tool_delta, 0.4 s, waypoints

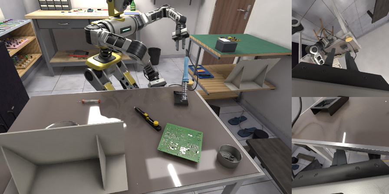R 134 587 856, 45 52 -73, -85 1 -53, 0. L 244 349 1103, -4 70 -71, 76 -44 -48, 32. Base. Camera 1242, 2 57 82, 100 -3 0

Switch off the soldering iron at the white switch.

R499500500500500500500 L500500500 B500500500
